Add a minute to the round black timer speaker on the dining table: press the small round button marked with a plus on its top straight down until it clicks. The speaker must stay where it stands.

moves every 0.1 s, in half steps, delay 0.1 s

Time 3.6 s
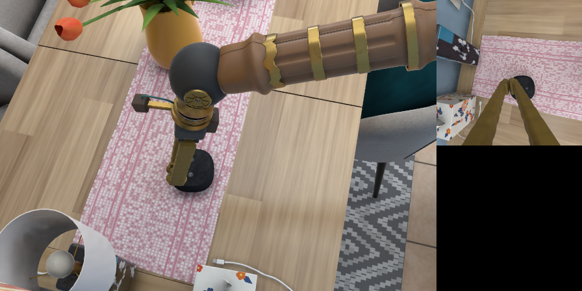C568 R462718322475596486495514599000

R508528509
R513534510
R511534508
R505526506
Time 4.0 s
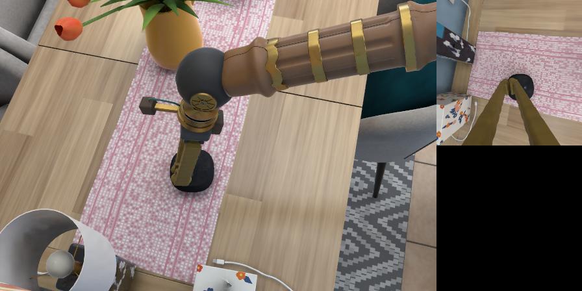C568 R464725324474596485495514599000

R503524502
R500518500
R500514500
R500512500
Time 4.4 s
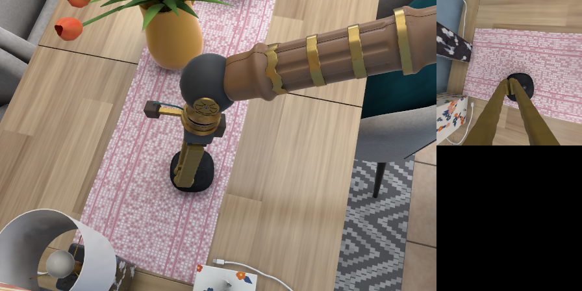C568 R465730324475596486495514599000

R500510500
R500506500
R500504500
hold
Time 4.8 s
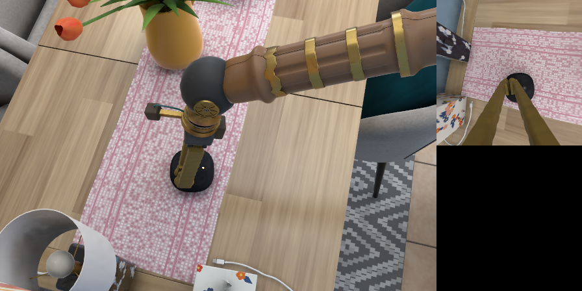C568 R464731324475596486495514599000

hold
hold
R503488500
R503474500500500500540
